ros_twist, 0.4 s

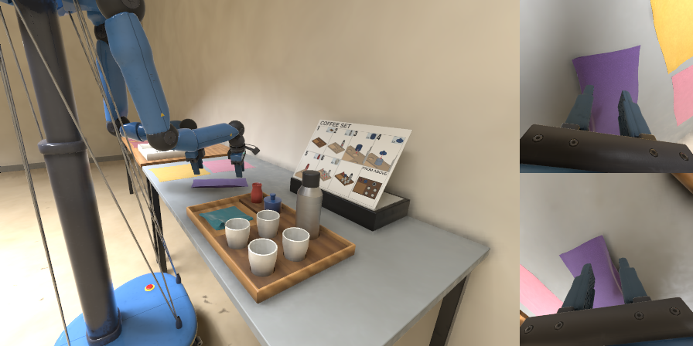R 516 -53 891, 24 26 -94, -62 -70 -35, 37. L 361 87 891, 23 25 -94, 63 70 34, 37. Base. Camera -16 -1034 1233, 52 80 -30, 84 -54 2

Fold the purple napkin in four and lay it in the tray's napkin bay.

right_twist: {linear: {x: -0.035, y: 0.015, z: 0.045}, angular: {x: -0.17, y: 0.19, z: -0.58}}
right_gripper: {position: 0.040}
left_twist: {linear: {x: 0.077, y: 0.069, z: 0.045}, angular: {x: -0.16, y: 0.19, z: -0.60}}
left_gripper: {position: 0.037}
cmd_vel: {linear: {x: 0.000, y: 0.000}, angular: {z: 0.000}}
